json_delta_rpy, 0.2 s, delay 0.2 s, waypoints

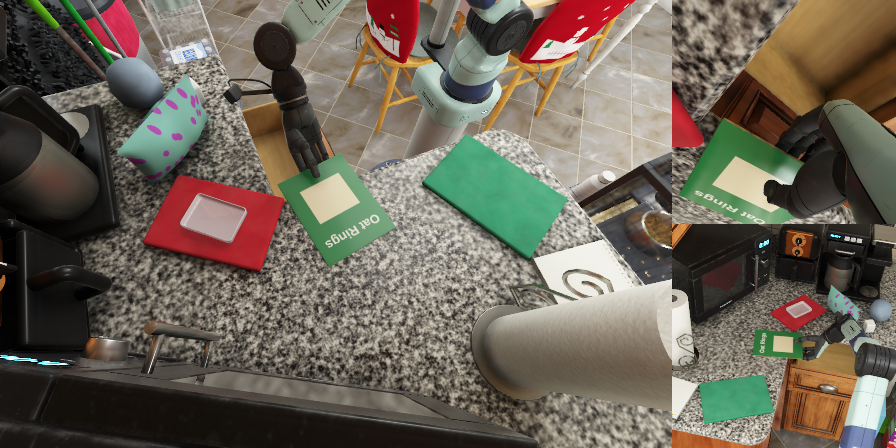R 249 -591 938, 98 7 -21, -20 -1 -98, 26, tips 15 27 125, 21 67 126, 4 68 125, -12 68 122, -28 70 109. Camera 568 -695 1457, -36 18 -92, 39 92 3

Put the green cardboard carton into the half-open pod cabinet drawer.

{"arm": {"position": {"x": 0.5, "y": 0.2, "z": 0.2}, "grip": 0.14, "thumb": {"thumb_x": 0.0, "thumb_y": 6.0, "thumb_z": 0.0}, "index": {"index_x": 0.0, "index_y": -7.0, "index_z": 0.0}, "middle": {"middle_x": 0.0, "middle_y": -5.0, "middle_z": 0.0}, "ring": {"ring_x": 0.0, "ring_y": -5.0, "ring_z": 0.0}, "little": {"little_x": 0.0, "little_y": -5.0, "little_z": 0.0}}}
